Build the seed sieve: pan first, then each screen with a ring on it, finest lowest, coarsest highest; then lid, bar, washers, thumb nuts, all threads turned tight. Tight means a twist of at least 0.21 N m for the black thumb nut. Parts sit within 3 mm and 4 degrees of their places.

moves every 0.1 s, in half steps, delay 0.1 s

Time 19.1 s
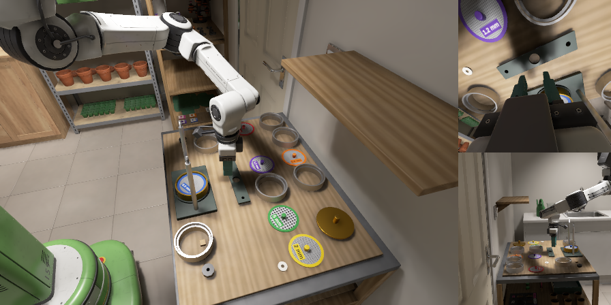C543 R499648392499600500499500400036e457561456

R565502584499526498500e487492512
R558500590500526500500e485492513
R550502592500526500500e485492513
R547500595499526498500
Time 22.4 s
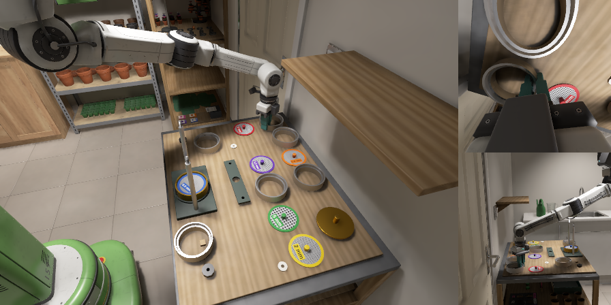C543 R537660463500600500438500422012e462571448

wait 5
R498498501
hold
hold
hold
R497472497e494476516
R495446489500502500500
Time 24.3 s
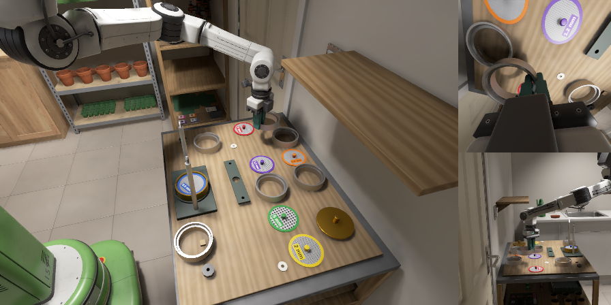C543 R525641437500600500430500429012e451554461

R455484396500512500500e508484498
R455482396500512500500e516484491
R453482399498512501500e520486488
R448480402498510501500
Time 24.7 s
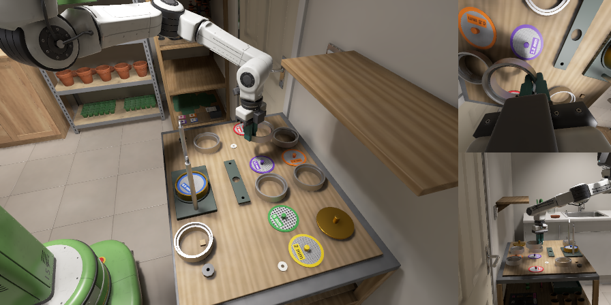C543 R516637416501600501424501435012e452550461

R440480409500510500500
R432478413500512500500
R425476423501512502500e514484492
R419474431501512502500e516482489
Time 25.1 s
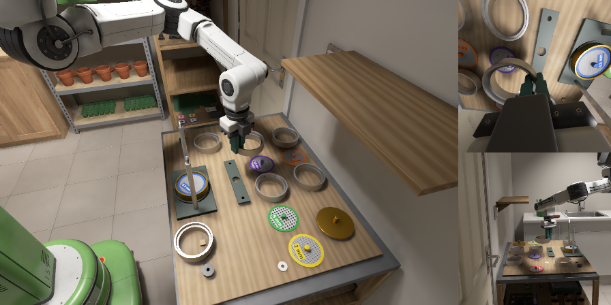C543 R503633396501600500419501442012e456548459

R411474442500512500500e507484496
R403474450500510500500e504486499
R400476459500510500500e502490499
R397484464500512500500e504496499
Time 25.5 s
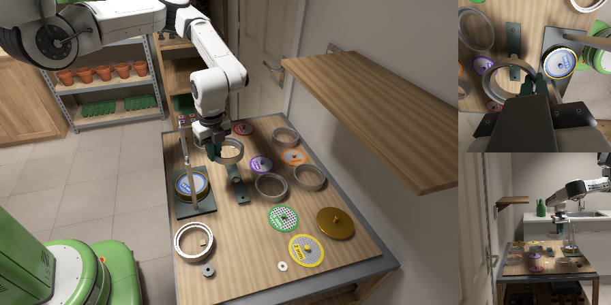C543 R485628384501600500414501448012e458545457

R398500468501512502500e511512493
R403520471501510502500e517530485
R427550477500508500500e516550483
R453570486500508500500e510558485
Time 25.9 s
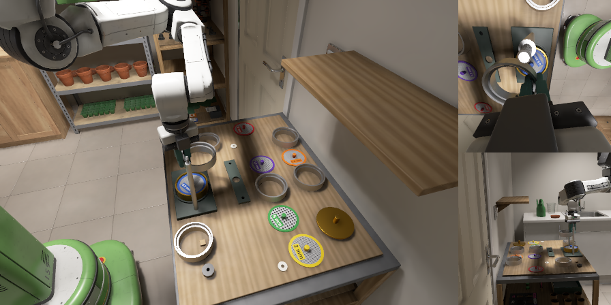C543 R464628377500600500410500455012e460547456

R478574494e503554489
R493560498e498544492
R499534498e499524496
Re500508500
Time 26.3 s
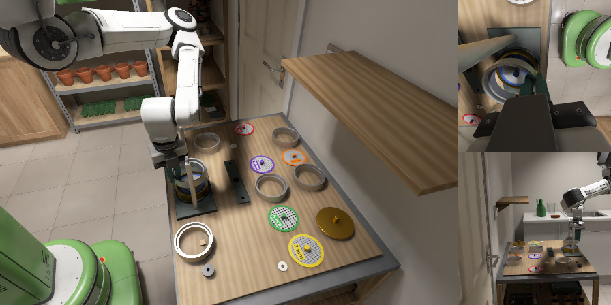C543 R457643375500600500409500459012e461559453

hold
hold
R501510502
R501520502
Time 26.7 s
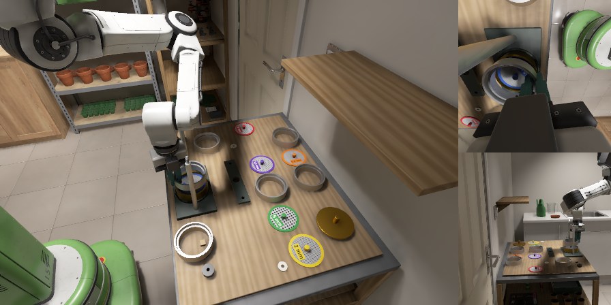C543 R457645375500600500409500459012e461560453

R500524500
R500520500
R500514500
R500508500500500500519
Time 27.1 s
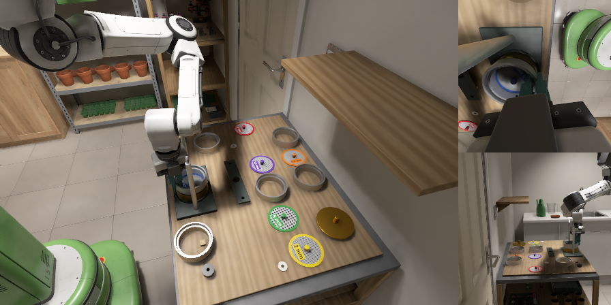C543 R457650375500600500409500459012e460563452

hold
hold
R500500500
hold
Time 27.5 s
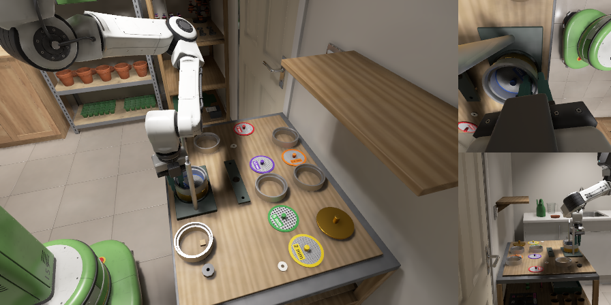C543 R457650375500600500409500459021e460563452

hold
hold
hold
R500472500500500500508
R500440500e506460507
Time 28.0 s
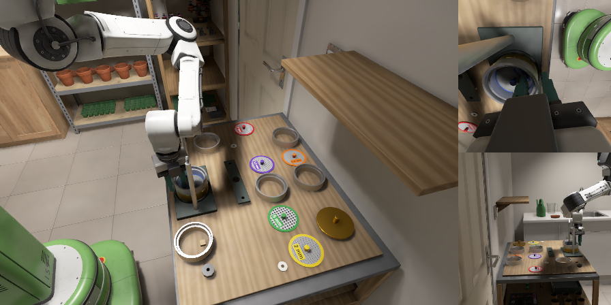C543 R457648375500600500409500459031e460562453

R500414500e507442511
R502402501500498500500e503434512
R519402507500492500500e494430516
R538414517500486500500e484428523
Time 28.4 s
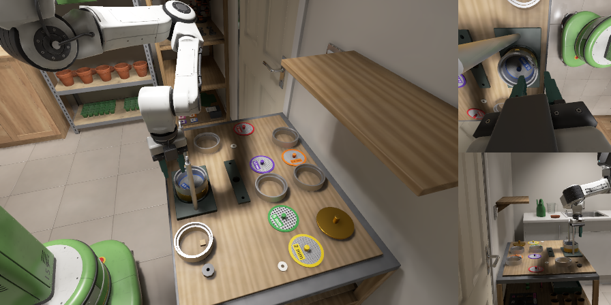C543 R459629375500600500410500456039e460549455

R566458527500478500500
R587504536500474500500
R596538540498472501500
R592554541500472500500
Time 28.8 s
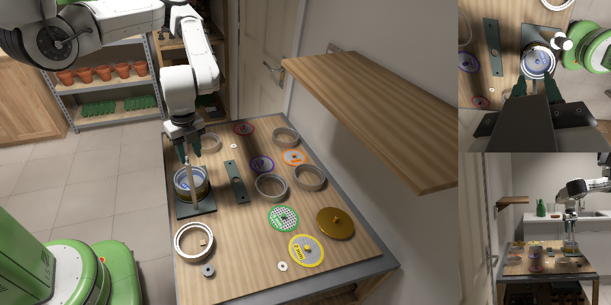C543 R473626381500600500417500444039e457544458

R590560540500472500500e499534496
R590562540500472500500e504534493
R590558540499472498500e506536490
R592552539499472498500e509538487
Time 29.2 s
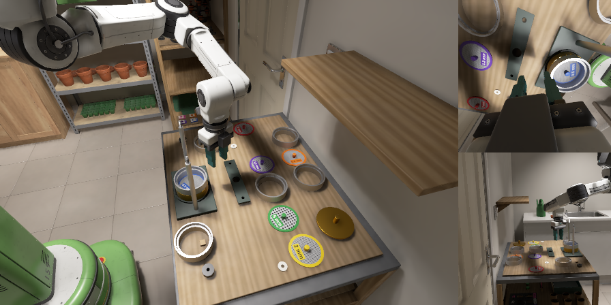C543 R492638390499600500431499428039e455551459

R596546540501472498500e516530483
R599540543501472498500e521530478
R601530543499472498500e524526475
R603522542500472500500e529524469
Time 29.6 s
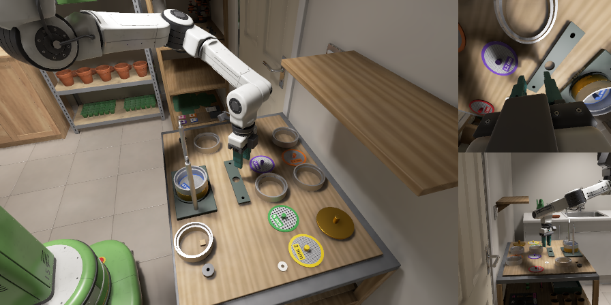C543 R512648398500600500447500415039e458558455

R603514544500472500500e535520463
R603508544501472498500e540518458
R605504543501472498500e541512453
R605500543499472498500e550514442
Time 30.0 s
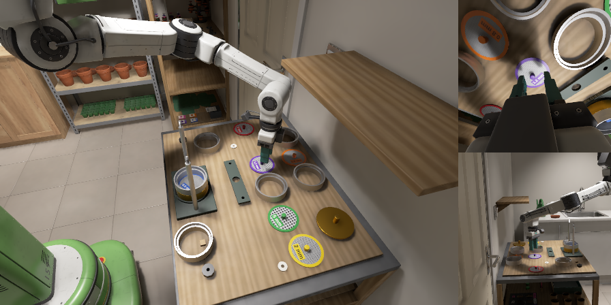C543 R533651408499600500465500406039e465563448

R601498543499474498500e551512436
R594502538501478498500e552512425
R576510529501484498500
R555518520502488499500
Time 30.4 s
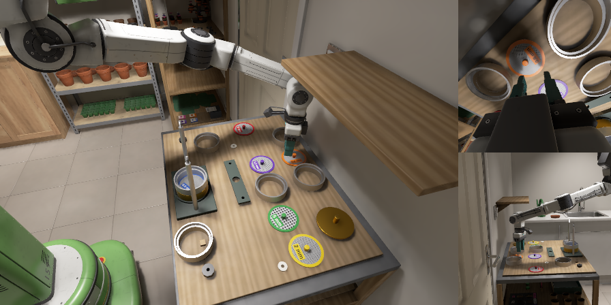C543 R555652417500600500483500401039e478567430

R528514511
R511504501
hold
hold
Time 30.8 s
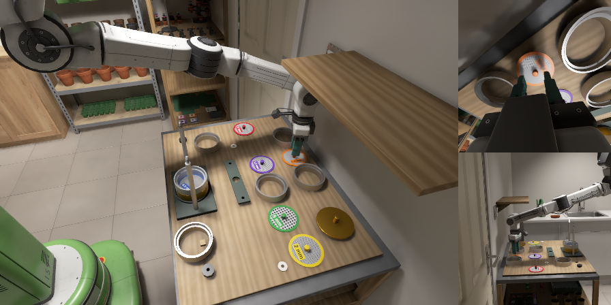C543 R559654419500600500486500401039e481568424

hold
hold
R500512500
R502524499
R499528498
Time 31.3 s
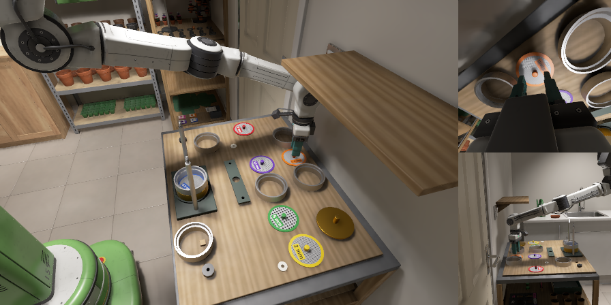C543 R559655419500600500486500401039e481570422

R500524500499500498500
R500518500
R500512500
R501504498
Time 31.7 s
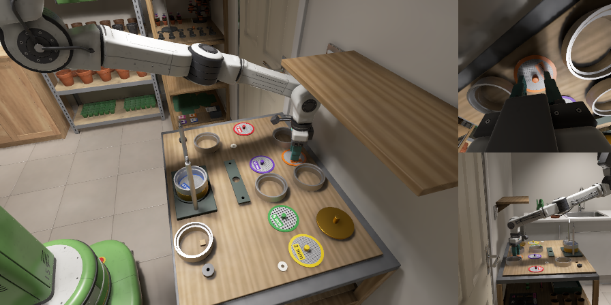C543 R559660419500600500486500401039e482572419

hold
hold
R500498500500500500462
hold
hold
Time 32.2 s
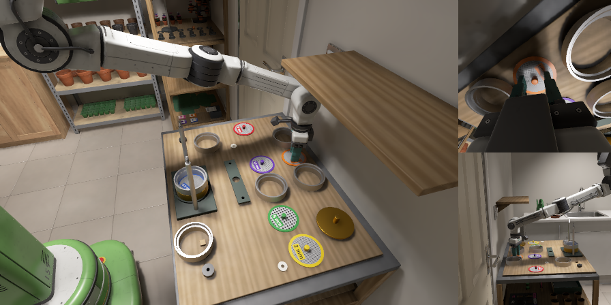C543 R559661418500600500486500401039e482573419

hold
hold
hold
hold
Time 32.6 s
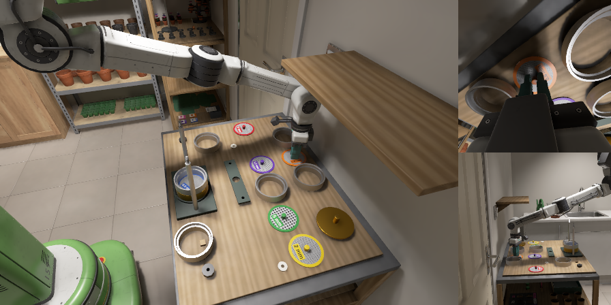C543 R559660418500600500486500401013e482573419

hold
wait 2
R488480493
R471460485500496500500
R450454476500494500500e464464587
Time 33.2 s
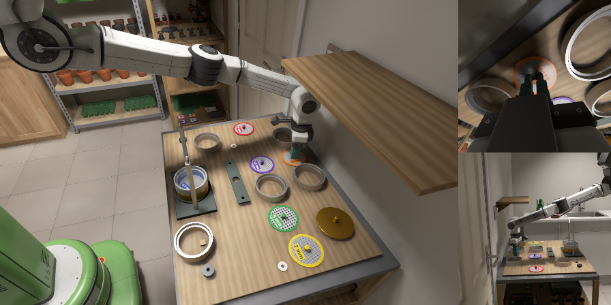C543 R559659418500600500486500401013e481572422

R432464465498492501500e457466585
R417468455499490502500e456470574
R405466449499488502500e458472566
R403464448499486502500e458472557
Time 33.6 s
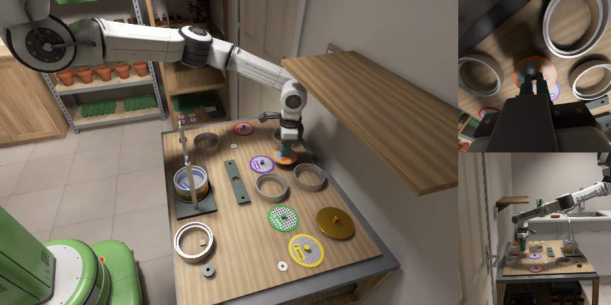C543 R543650410501600500492500400013e470563442

R401466449499486502500e463474547
R403466448500486500500e468474540
R401468449500488500500e472478533
R399470449499488502500e474478528
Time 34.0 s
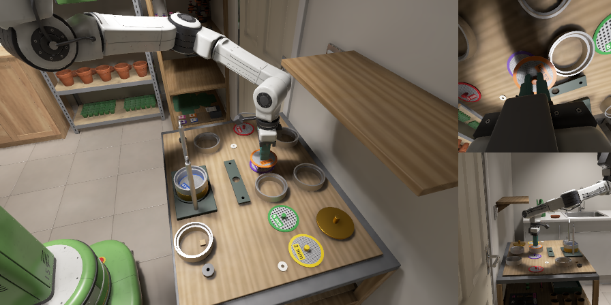C543 R523643399501600500502500400013e463558452

R397472452499486502500
R396476454499486502500
R395482457501486502500
R394488461501486502500e481498516
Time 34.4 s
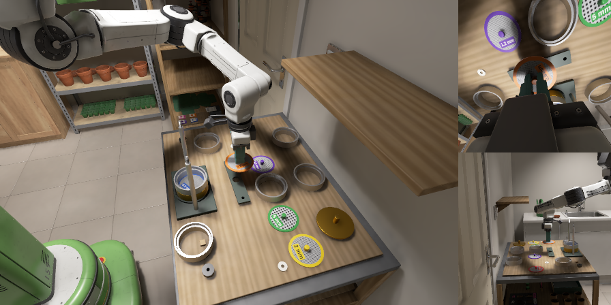C543 R501638390501600500512500401013e457555456

R390492464500488500500e483500513
R394496469500488500500e482510511
R399500472499488502500e485518506
R417508479499490502500e488520503
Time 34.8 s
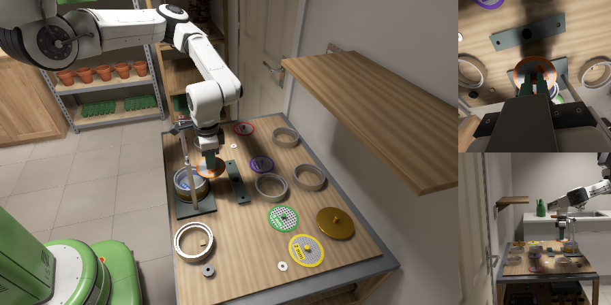C543 R482636383501600500520500402013e455556458

R437518484500494500500e494524500
R464516489
hold
hold
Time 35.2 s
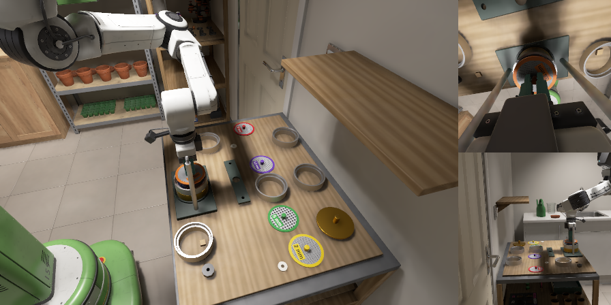C543 R468639380501600500525500403013e453560459

R500500500
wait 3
R500500500
hold
hold
R500512500
R502522499
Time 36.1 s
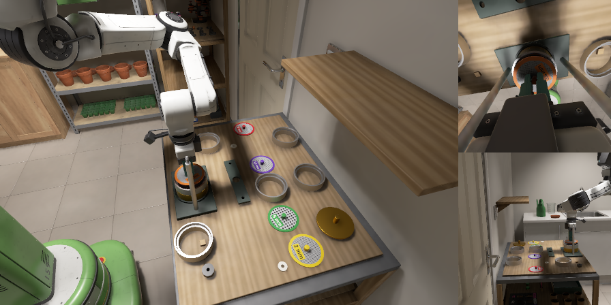C543 R468640379501600500525500403013e453561458

R502522499
R500518500
R499514498
R499510498500500500520
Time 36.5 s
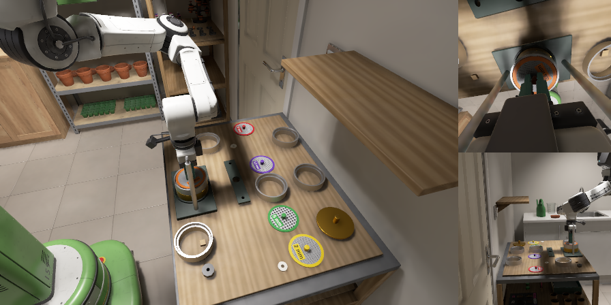C543 R468644380501600500525500403013e453564458

R500504500
hold
hold
hold
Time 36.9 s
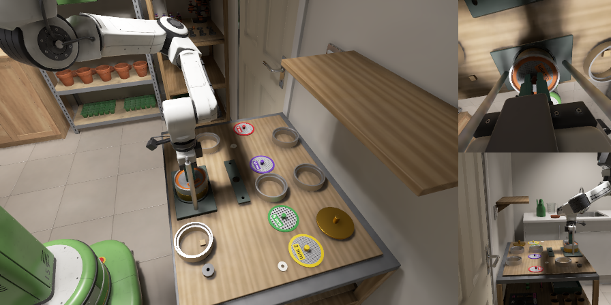C543 R468645379500600500525500403018e453564458

hold
hold
hold
R507476502
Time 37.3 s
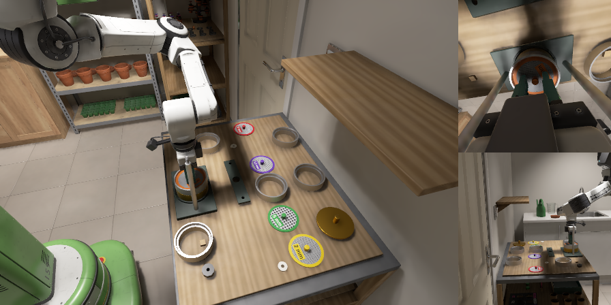C543 R468645379501600500525500403033e453564458

R520456505501502502500
R551466513501510502500e515460500
R583492521500518500500e517468495
R603510528500522500500e517480493
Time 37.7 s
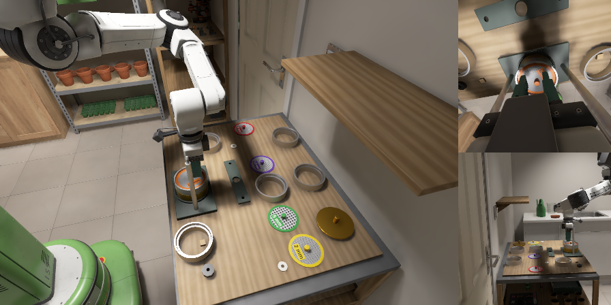C543 R475640381500600500520500402033e454559458

R609514532500524500500e518486491
R607514541500526500500e516492489
R603514548499526498500e511496493
R596514556499526498500e509498493
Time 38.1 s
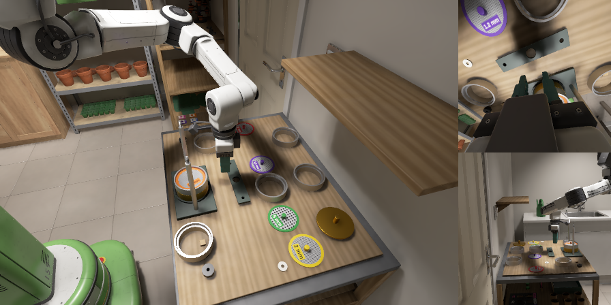C543 R500643390500600500500500400033e458556456

R592512562499524498500e509500493
R590510569500524500500e507504494
R587510574500526500500e508508492
R582510579500526500500e511510489
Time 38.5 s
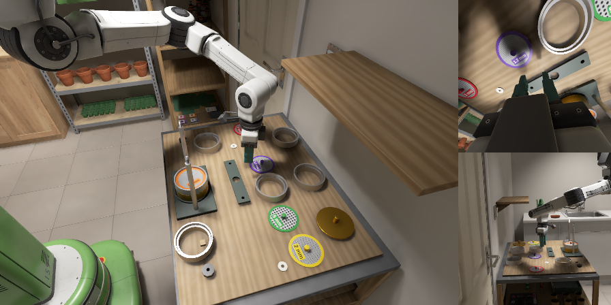C543 R520645405499600500482499402033e460557454

R580510580501526498500e513512486
R581510581501526498500e517514481
R578510580499526498500e522516475
R575510577500524500500e532518464
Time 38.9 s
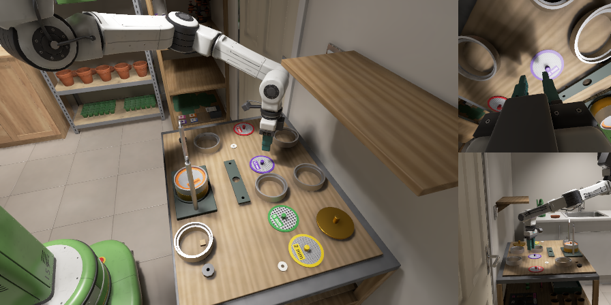C543 R534647419500600500466500406033e463559451

R570510572502522499500
R555518555501516498500
R538524539501510498500
R520518519
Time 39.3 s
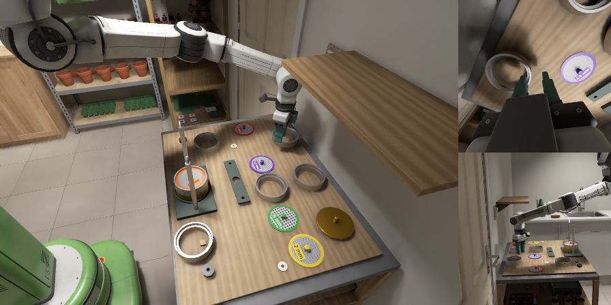C543 R548651434500600499454499411033e471565441

R508506506502502499500
hold
hold
R499500498
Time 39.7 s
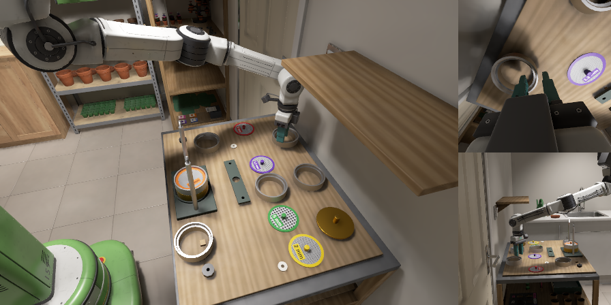C543 R549652435500600500453500412033e472566440

hold
R499508498
R499520498
R499530498
R500532500
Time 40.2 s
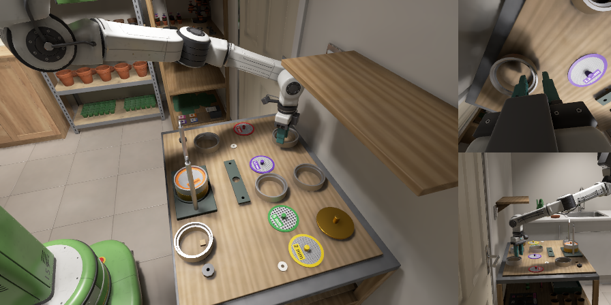C543 R549654434500600500453500412033e472567439

R500526500
R500518500
R500510500
hold
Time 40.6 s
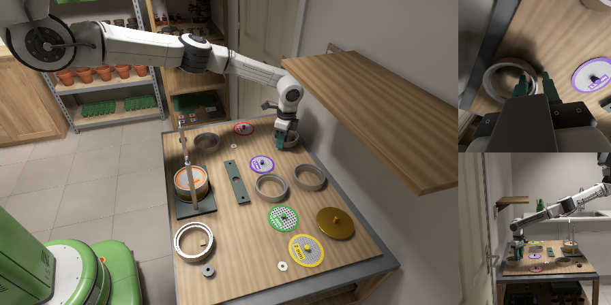C543 R549660434500600500453500412033e473570436

R498500501
R498500501500500500468
hold
hold
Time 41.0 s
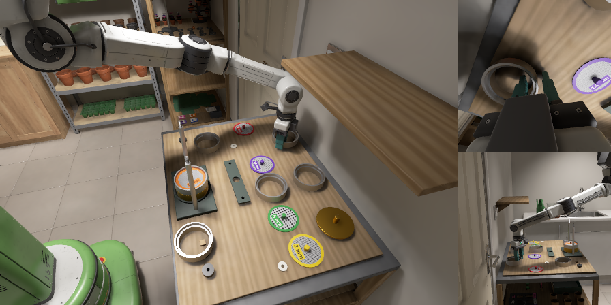C543 R549660435500600500453500412033e473571436

hold
hold
hold
hold
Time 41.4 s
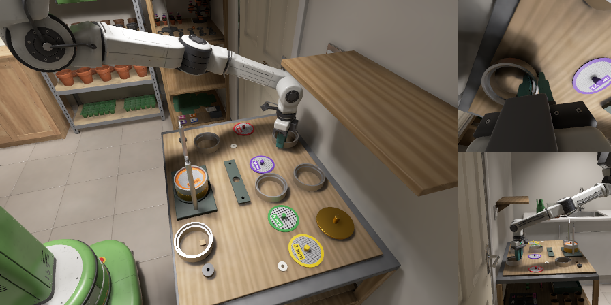C543 R549660435500600500453500412014e473571436

hold
hold
hold
R492478492500502500500
R482460478500504500500e482468538
